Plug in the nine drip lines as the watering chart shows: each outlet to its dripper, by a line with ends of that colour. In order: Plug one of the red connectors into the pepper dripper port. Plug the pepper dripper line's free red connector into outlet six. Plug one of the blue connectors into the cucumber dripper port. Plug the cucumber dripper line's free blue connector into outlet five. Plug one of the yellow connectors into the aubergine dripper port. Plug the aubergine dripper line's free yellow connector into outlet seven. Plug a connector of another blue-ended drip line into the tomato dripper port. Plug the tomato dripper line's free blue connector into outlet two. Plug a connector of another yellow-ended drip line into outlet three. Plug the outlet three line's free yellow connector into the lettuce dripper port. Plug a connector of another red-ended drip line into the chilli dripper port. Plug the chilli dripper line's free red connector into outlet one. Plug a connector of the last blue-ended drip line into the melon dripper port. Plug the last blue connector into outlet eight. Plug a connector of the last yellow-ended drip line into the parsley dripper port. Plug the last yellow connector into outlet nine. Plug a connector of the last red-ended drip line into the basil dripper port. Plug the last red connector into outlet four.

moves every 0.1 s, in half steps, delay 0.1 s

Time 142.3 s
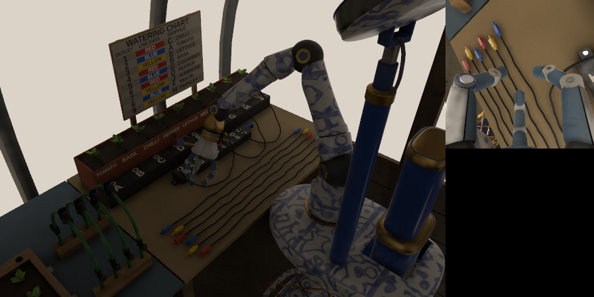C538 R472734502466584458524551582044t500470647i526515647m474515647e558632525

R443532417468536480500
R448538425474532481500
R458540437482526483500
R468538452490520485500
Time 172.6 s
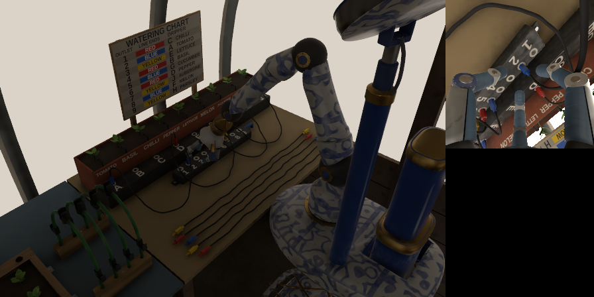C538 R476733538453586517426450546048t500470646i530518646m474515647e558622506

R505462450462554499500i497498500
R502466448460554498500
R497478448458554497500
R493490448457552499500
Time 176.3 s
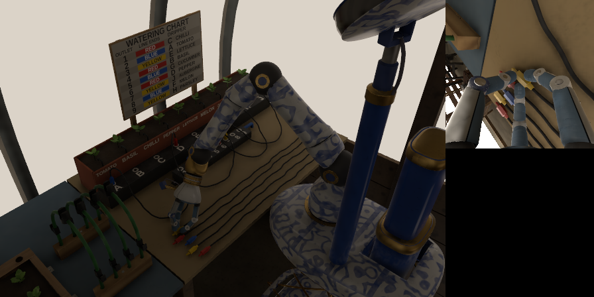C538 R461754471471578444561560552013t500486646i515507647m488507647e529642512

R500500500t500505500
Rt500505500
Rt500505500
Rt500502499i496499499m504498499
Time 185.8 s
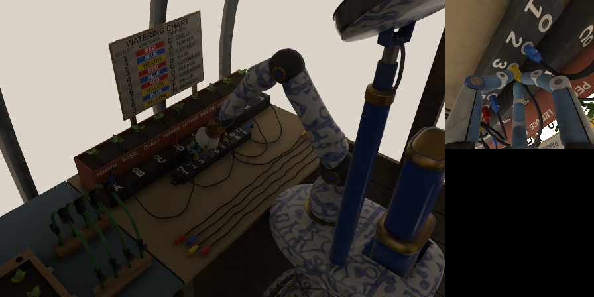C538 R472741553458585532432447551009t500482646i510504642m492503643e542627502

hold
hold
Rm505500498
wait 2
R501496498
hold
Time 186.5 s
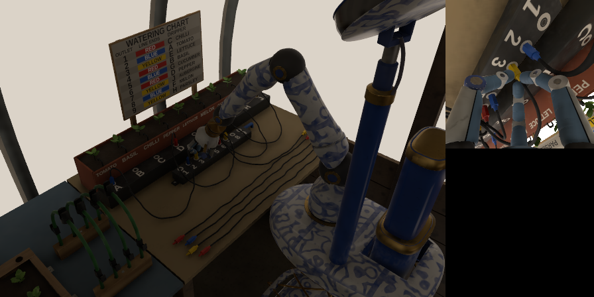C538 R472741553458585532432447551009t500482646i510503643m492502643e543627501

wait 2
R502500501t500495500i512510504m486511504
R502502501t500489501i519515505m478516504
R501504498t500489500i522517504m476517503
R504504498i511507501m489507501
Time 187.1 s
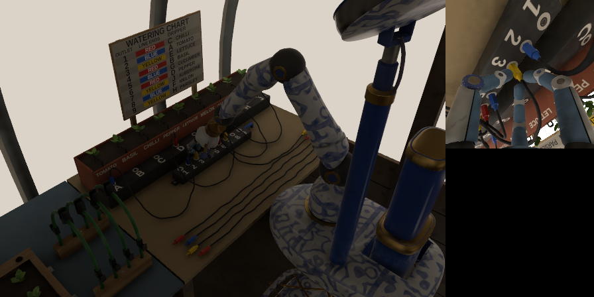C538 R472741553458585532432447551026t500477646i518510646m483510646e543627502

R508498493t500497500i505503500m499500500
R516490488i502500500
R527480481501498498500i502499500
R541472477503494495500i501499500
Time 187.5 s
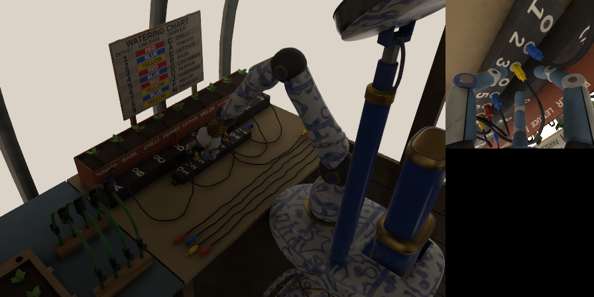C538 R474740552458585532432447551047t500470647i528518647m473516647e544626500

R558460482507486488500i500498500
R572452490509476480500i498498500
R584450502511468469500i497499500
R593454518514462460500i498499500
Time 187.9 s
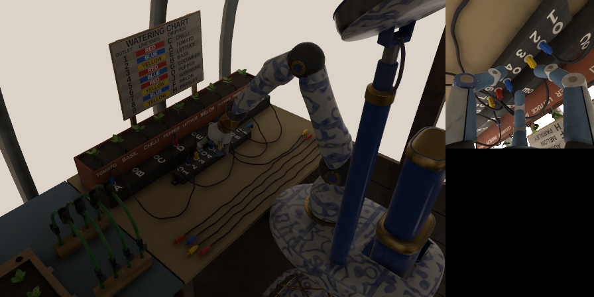C538 R487732548461587532423451540046t500470647i528516647m474515647e556619494

R596466534517458454500
R598484546518458453500
R597502555517462450500
R599514561515464449500
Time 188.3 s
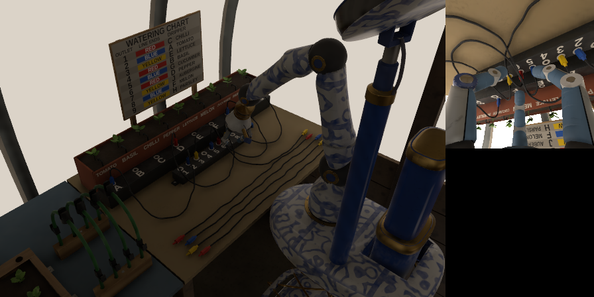C538 R508725554480592534403476508045t500470647i526515647m474515647e566615491

R599520565512464447500
R598522567510466446500
R599522568508466445500
R600522566504466445500
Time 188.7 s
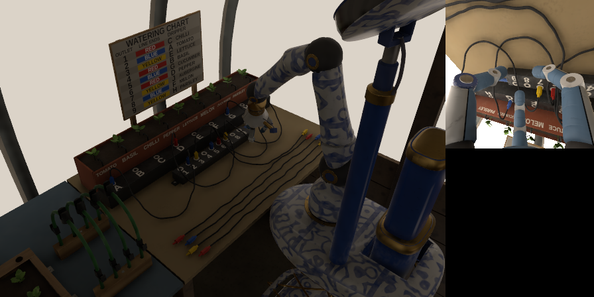C538 R530729568505591540403514479044t500470647i526515647m474515647e564617495

R599522565498466446500
R599522565496466447500
R599524565493464448500
R596526561489464450500
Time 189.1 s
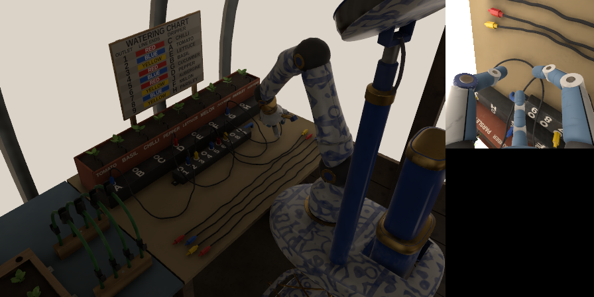C538 R553734583529585544425549455044t500470647i526515647m474515647e558621505

R589532558487466458500
R581538553486470467500
R565540544488478477500
R550538533490484485500
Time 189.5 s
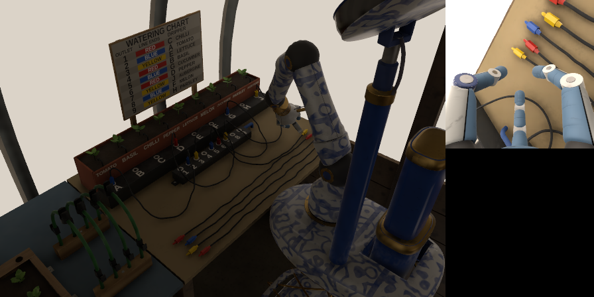C538 R573741595543578545457562434044t500470647i526515647m474515647e554628517

R536528522493490492500
R523518513496494495500
R510510506498496496500
hold
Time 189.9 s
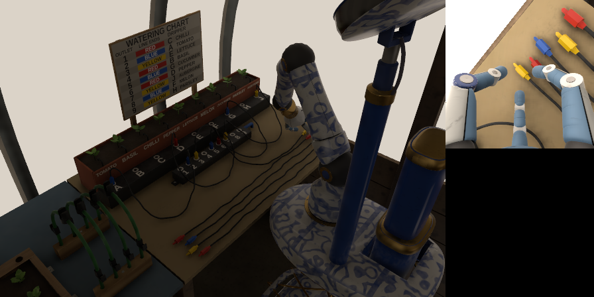C538 R581747600545578544468560427044t500470647i526515647m474515647e554633524

hold
hold
R504506509502502501500t500505500i496498500m504497500
R508516518502506501500
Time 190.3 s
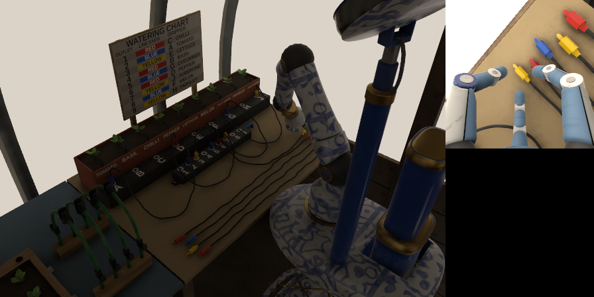C538 R581748601545577544469560427044t500470647i526515647m474515647e553634525

R510524519500506500500t500505500i495498500m505497500
R509528517500506500500t500505500i495498500m505498500
R504524509t500505500i496497500m505498500
R501518503t500505500i496497500m505498500
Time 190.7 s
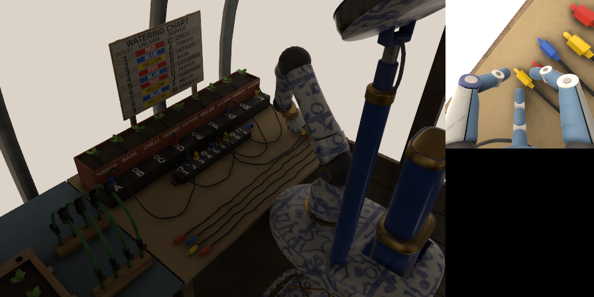C538 R583753604547577543466561428033t500476647i521513647m479512647e552639530

Rt500505500i496498500m505497500
Rt500505500i496500501m504498500
Rt500505500i496500501m504499500
R500502500t500505500i496499501m504498500
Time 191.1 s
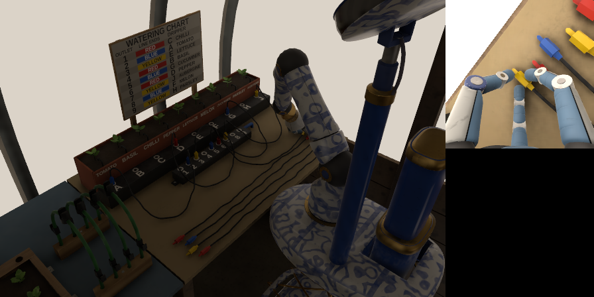C538 R583755605547577542465561428019t500482647i516508646m484508646e551640531

R500502500t500505500i495499500m504498500
Rt500505500i499501500m500501500
Rt500505500
Rt500505500
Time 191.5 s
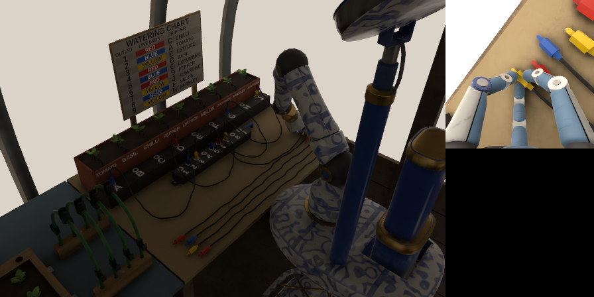C538 R583755605547577542465561428011t500489647i513506647m487506647e551640531

Rt500505500
Rt500503498i494498497m505498498
Rt500505497i491496496m508496497
Rt500505496i490495496m509495496
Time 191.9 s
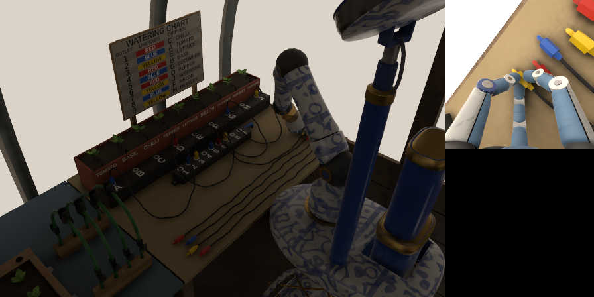C538 R583755605547577543465561429009t500492647i513507646m487507646e551640531

R500500500m507497497
R500492500i492497497m506499498
R497480498499500502500t500503499
R487462495502506505500t500503499i492497496m508499496
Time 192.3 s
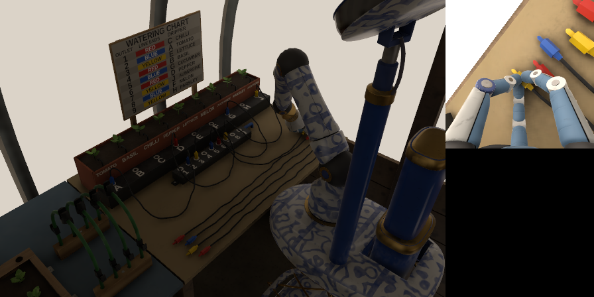C538 R583754605547577543465561428003t500495645i511505646m488505646e551640531

R475444491505512512500t500504498i491497496m509498496
R458426485510518519500t500505498i490496495m510497495
R443416479514524528500t500505497i489496494m511496494
R427412475517528535500t500506497i488495494m512495494
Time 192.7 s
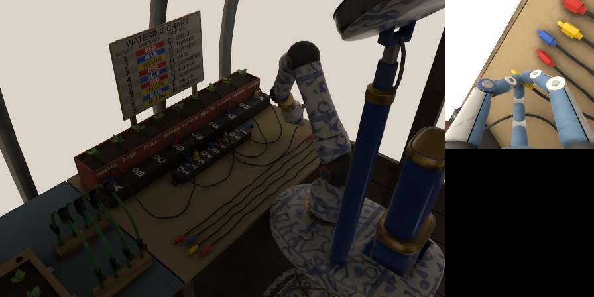C538 R576740602542580542451559436003t500496645i511505646m489505646e557631523

R417414471518530538500t500507496i487495493m513495493
R409426467518528540500i486494492m514494492
R401442464518526542500t500508495i485494491m515493491
R393458462516524546500i484492490m515492491
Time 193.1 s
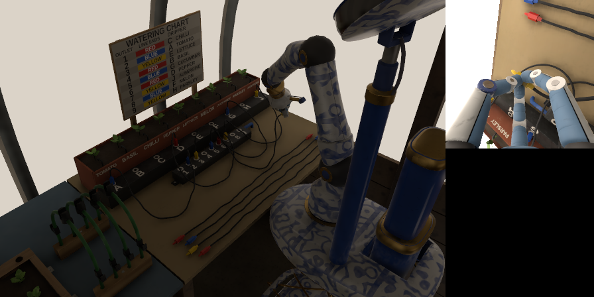C538 R557723595527584546423548458002t500497644i511504646m489506646e563621508

R387470461513522546500t500509495i483492489m516491490
R385476460507522548500t500509494i482491488m517491489
R382480461503522552500t500510494i481491488m518490488
R382484465499522555500t500511493i480490486m519490487
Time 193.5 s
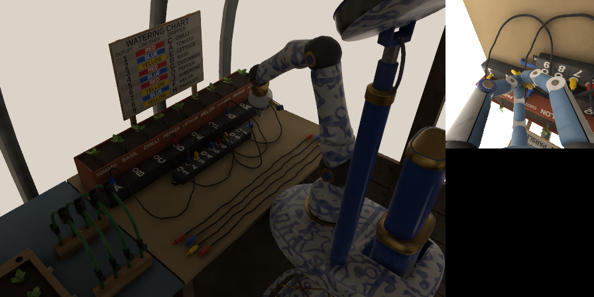C538 R531716586506586550405520476002t500497644i511504646m489505646e565617499

R378488472496522555500t500511493i479490486m520489487
R376492480491524557500
R375498485487526559500
R379504491487528559500
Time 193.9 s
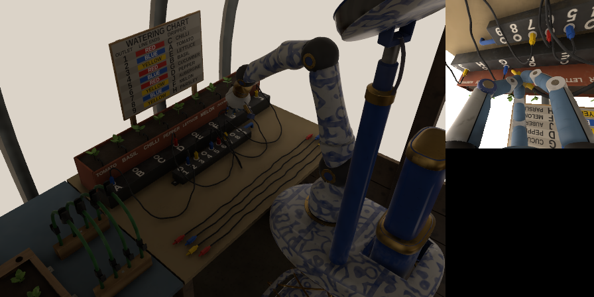C538 R503714580479585548402478495001t500498644i511504646m489505646e563618498

R385510497487530559500
R401524501485530558500
R419540505486532554500
R443558511487530548500
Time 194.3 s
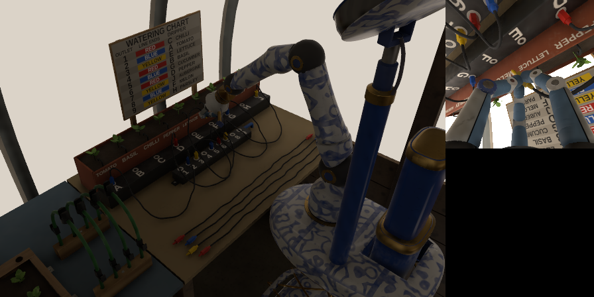C538 R479717580455576547422441521001t500498644i511504646m489505646e555621503

R463570516488528541500
R481566517490524534500
R489554512493518524500
R493538508496512516500
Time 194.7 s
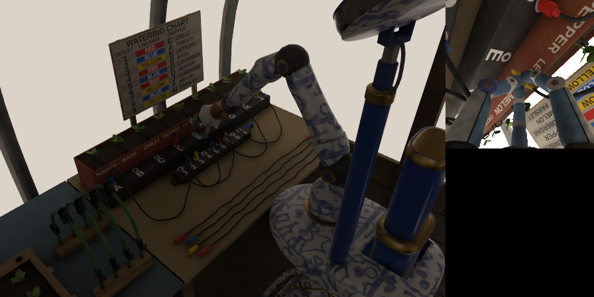C538 R471730583445566551447425540001t500498644i511504646m489505646e547629512

R495524504498506508500t500510494i481491488m518491488
R499512502t500507496i485493491m514493491
hold
hold
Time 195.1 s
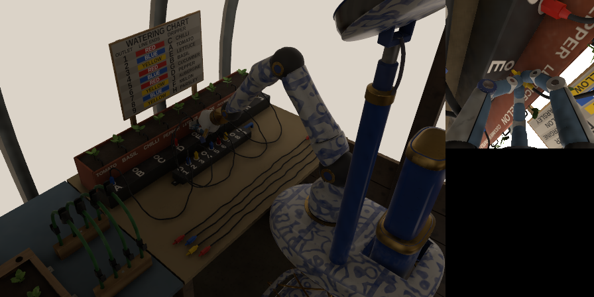C538 R470735584444564552453423544001t500498644i511504646m489505646e545632516

hold
R499500502499500502500
R501502503495500504500
R501506503493500505500
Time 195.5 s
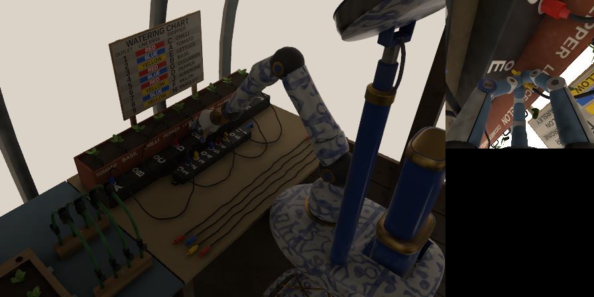C538 R470735584444565552453424545001t500498644i511504646m489505646e545632516

R499510502490500506500t500508496i483493490m515492491
R499512502490500506500t500509495i481492489m517491489
R502516501493500505500t500511493i479491486m519490487
R500518500t500512493i478490486m521489486
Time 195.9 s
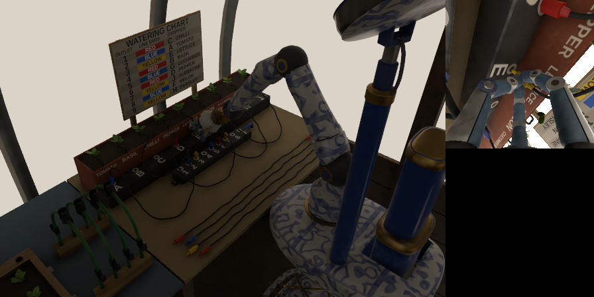C538 R470737584442566547456425550001t500498644i511504646m489506646e548634521

R500520500
R500520500
R500518500i478488485
hold
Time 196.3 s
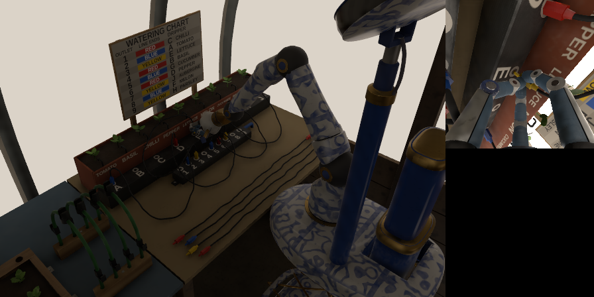C538 R470738584441566547457425550003t500502642i511505647m490508646e549635523

hold
hold
hold
R502512504490500506500
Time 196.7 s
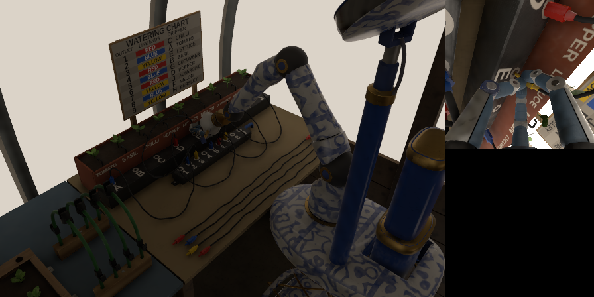C538 R470739583441566547457425551003t500503641i512505647m490509646e549635523

R506512506482500511500
R509512505484500507500
R505512503491500500500i476489484
R501512503494500494500
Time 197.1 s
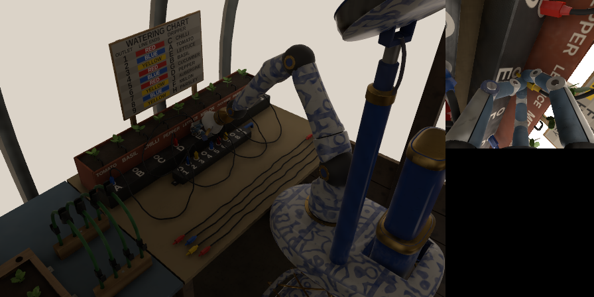C538 R471739584438567541460429558003t500504641i511502646m491509646e555636529

R496508502
R496506500498498499500
R499506497t500495506i495501501m502496501
R501506498
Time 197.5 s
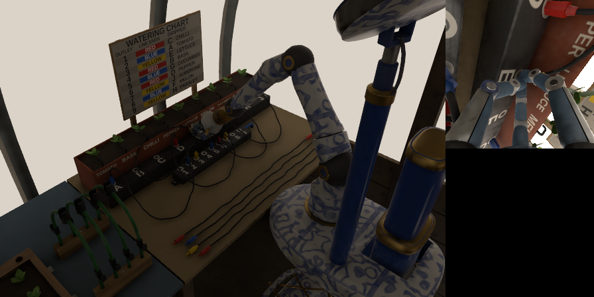C538 R471741584440570538458432560001t500503641i511502646m492508646e555637530

Rt500497504i493501500
R502504501i490499498m507495498
Ri489498498m508494498
Ri489498497
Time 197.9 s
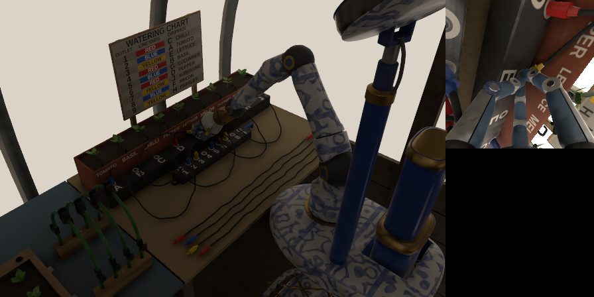C538 R471741584440570538458432560001t500501645i511502649m490507649e555637530

Rt500499501i489498497m510494497
R500500500500500500500t500502499i486496493m511493494
Rt500509495i477492487m520488487
Rt500516490i469488479m527484480
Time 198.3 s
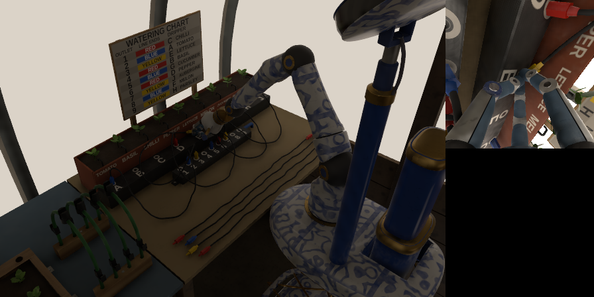C538 R471741584440571538457432560000t500500646i510501650m491505650e555637530

Rt500516490i469487478m528484479
Ri469487478
hold
hold
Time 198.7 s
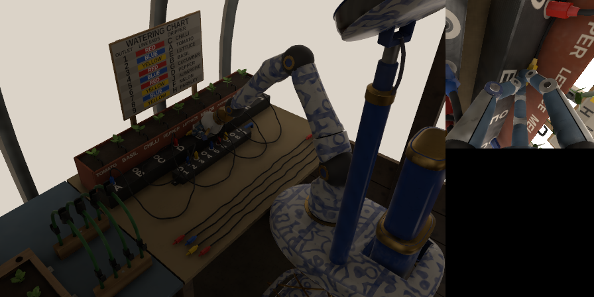C538 R471741584440571538458432560000t500502645i510501650m492506650e555637530

hold
hold
hold
hold
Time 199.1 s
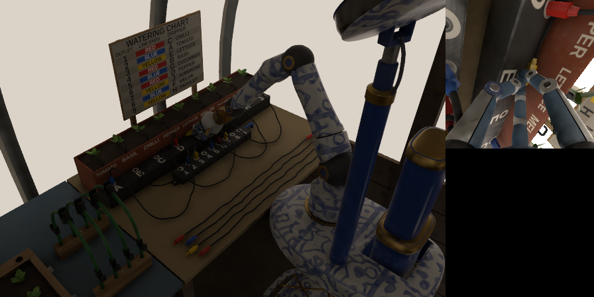C538 R471741584440571538458432560000t500502645i510501650m492506650e555637530

hold
hold
hold
hold
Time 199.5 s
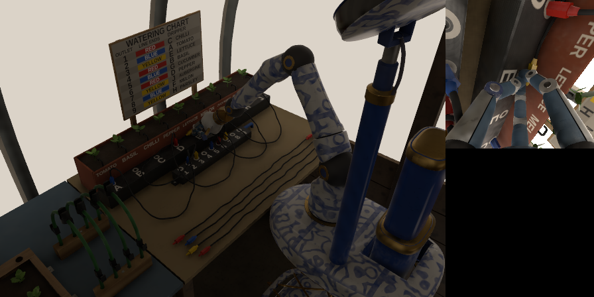C538 R471741584440571538458432560000t500502645i510501650m492506650e555637530

hold
hold
hold
hold
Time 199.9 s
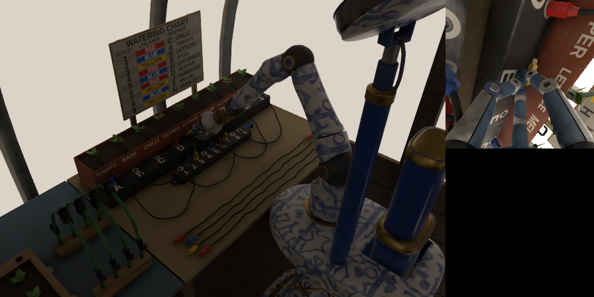C538 R471741584440571538458432560000t500502645i510501650m492506650e555637530

hold
hold
hold
hold
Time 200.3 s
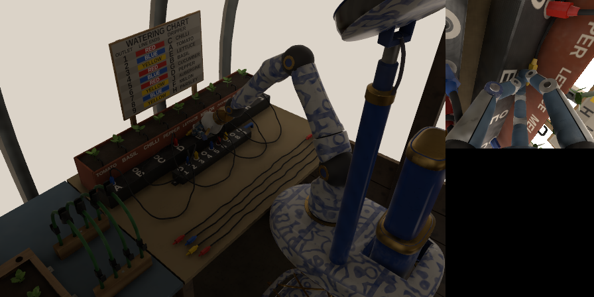C538 R471741584440571538458432560000t500502645i510501650m492506650e555637530

hold
hold
hold
hold
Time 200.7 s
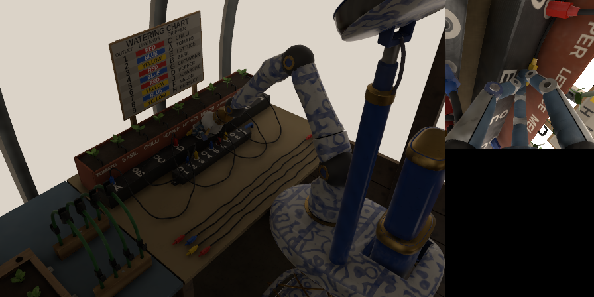C538 R471741584440571538458432560000t500502645i510501650m492506650e555637530

hold
hold
hold
hold
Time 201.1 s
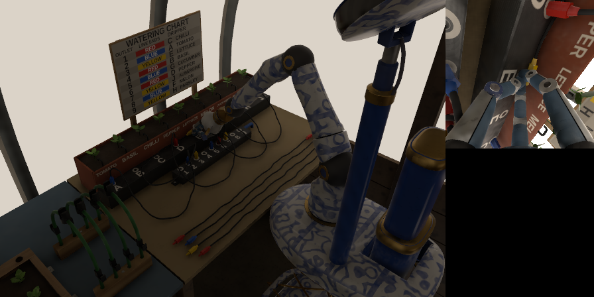C538 R471741584440571538458432560000t500502645i510501650m492506650e555637530

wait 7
R503496499i470487479
R505490498t500506495i478491485m519488486
R508480493501500498500t500490499i495501493m503497493
R513466489502498492500t500479502i507508497m492503497
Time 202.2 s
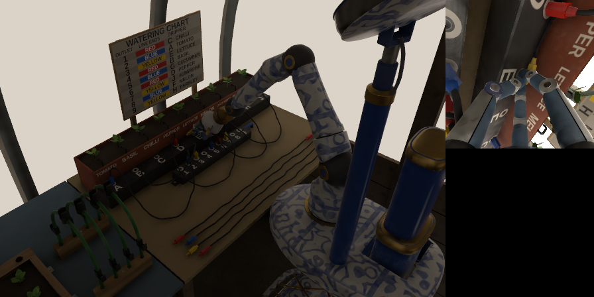C538 R471740584440571538458432560000t500502645i510501650m492506649e556636529

R517450482504494484500t500478502i508509498m491505498
R519438474506490478500t500478504m493505500
R518428464508482470500t500487501i504504500
R511424453509474464500t500494500i501502500
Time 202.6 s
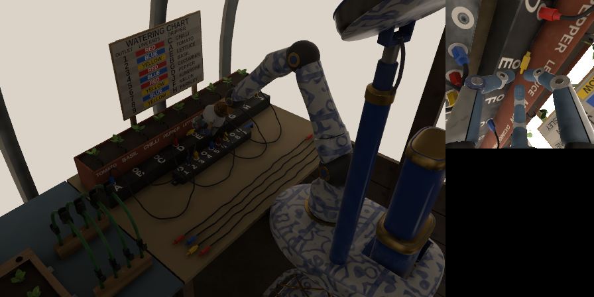C538 R475730580447576538448435556021t500480646i516508647m484509646e557628519

R493436443509470464500t500502500
R476452436508468465500t500505500
R456472427505464466500t500505500
R440486420505462471500
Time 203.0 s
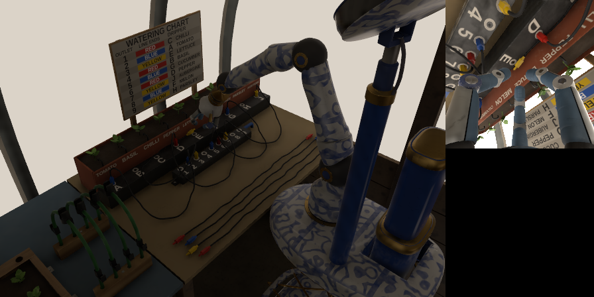C538 R475717567460585534422449537026t500477647i517509646m483510647e557622506

R432494418505460475500
R433496416503458479500
R433498416504456481500
R430498417504456484500
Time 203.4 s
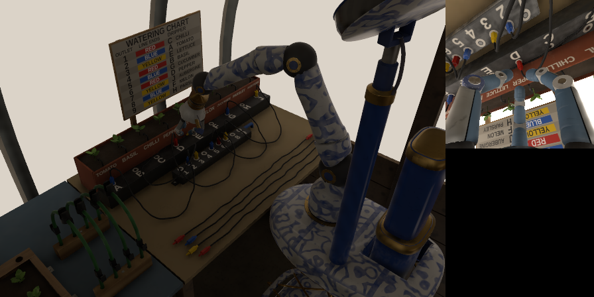C538 R461715549469591526407466508024t500480646i517510646m483510647e550624504

R430502417504456484500
R430510421504456484500
R429520427505456482500
R430532433505458482500
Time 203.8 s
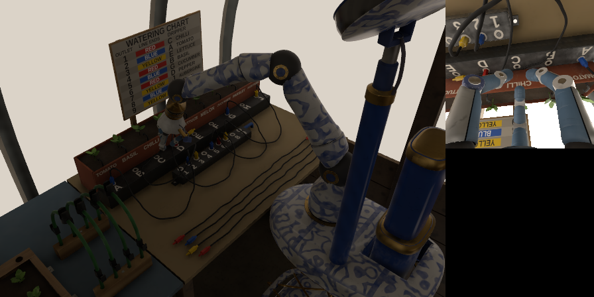C538 R446715530473594519406478475024t500480646i517510646m483510647e538630504

R437542446505462482500
R447548456505466482500
R459548470506474485500
R474540481504484489500
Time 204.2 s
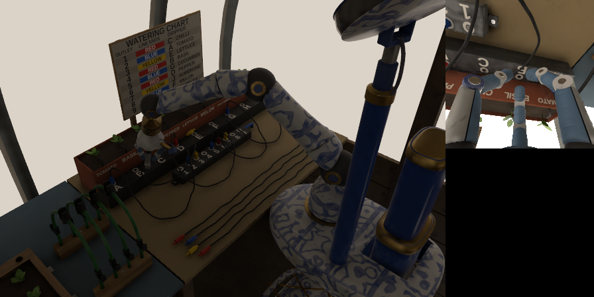C538 R432724518482597516416493447024t500480646i517510646m483510647e522644503

R489528491501492494500
R498518499499496497500
hold
R500502500500500500500
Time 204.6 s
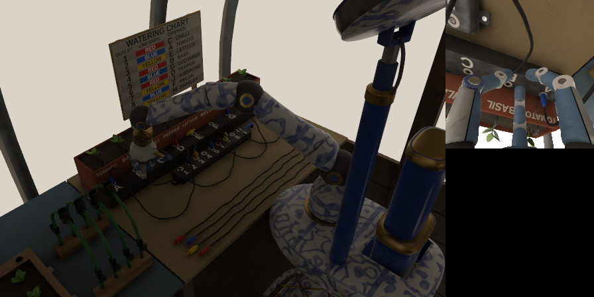C538 R429731515487598517420500440024t500480646i517510646m483510647e516651502

R500500500
hold
hold
hold
R501508498502502501500t500502499i498499499m502499499
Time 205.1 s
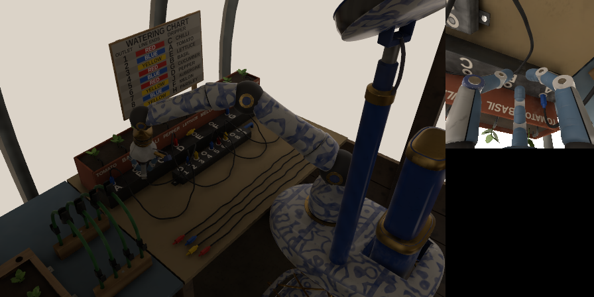C538 R429731515487598517420500440024t500480646i517510646m483510647e516651502

R500518496503502502500t500507497i491495496m509495496
R499528493503504502500t500502499i497499499m503498499
R499534493503504502500t500507498i491495496m509495496
R499532497503502502500t500497502i504503502m496502502
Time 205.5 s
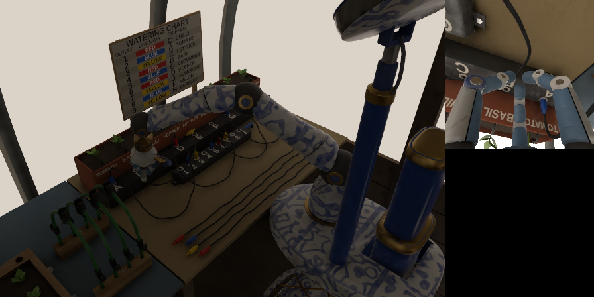C538 R429736514486597519419500442013t500484645i512507644m488507645e516652501

R499528502502502501500
R498522503
R498516503
R499508502
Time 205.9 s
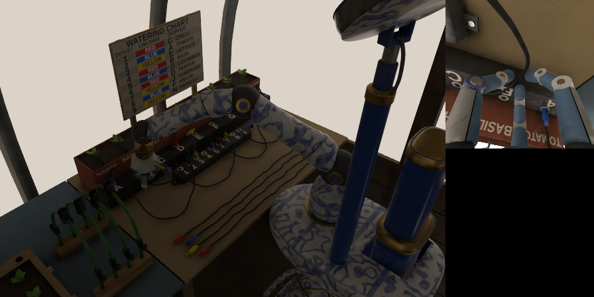C538 R428742514486597520418500443020t500482646i515509646m485509646e514654500

hold
hold
R500496500t500503500i499499500m502499500
Rt500505500i497498500m504498500
R500496500t500505500
